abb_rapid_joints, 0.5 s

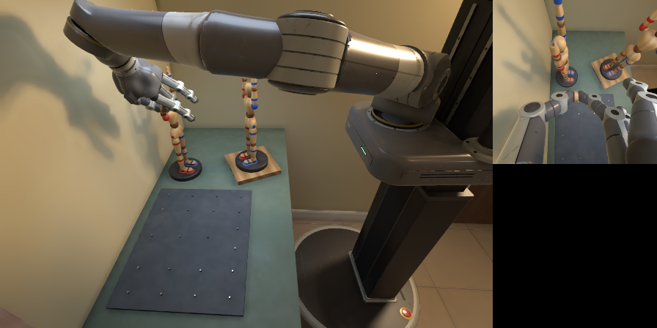R joints -42 71 -83 69 9 97 133, 709 -72 370, -8 -54 -84, -99 12 1, 1, tips 0 -12 175, 30 94 176, 0 12 178, -30 94 176. Torso joints 826. Base. Camera 432 597 692, 4 -77 -63, -100 -2 -4
MoveAbsJ [-41.7,71.2,-83.3,68.6,8.9,97.2,133.3], vmax, fine, tool0;
g_MoveTo 1.1;
Set_thumb [0.0,-12.3,175.3];
Set_index [30.3,94.2,176.3];
Set_middle [0.0,12.0,178.0];
Set_ring [-30.3,93.9,176.0];
Set_torso [826.1];
Set_base [0.0,0.0,0.0];

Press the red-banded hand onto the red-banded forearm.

MoveAbsJ [-27.2,67.3,-82.5,53.0,2.4,105.7,126.5], vmax, fine, tool0;
g_MoveTo 0.0;
Set_thumb [0.0,9.2,164.8];
Set_index [30.3,94.3,176.2];
Set_middle [0.0,-22.8,159.2];
Set_ring [-30.3,94.0,175.9];
